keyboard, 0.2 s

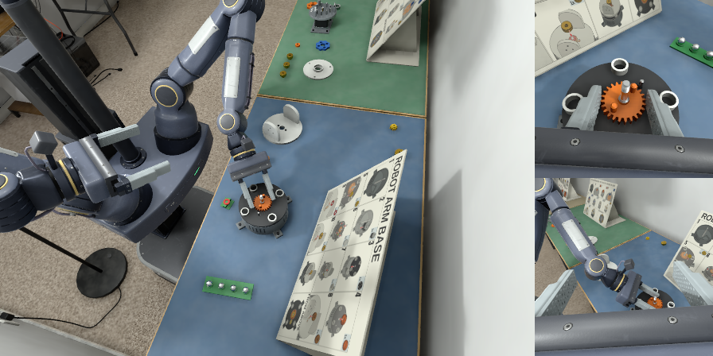R -263 434 359, 73 28 62, 65 1 -76, 110. L -84 740 411, 31 53 -79, -93 -1 -37, 50. Base. Camera 813, -8 84 54, 100 9 0

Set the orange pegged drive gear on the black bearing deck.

L> w1 z15
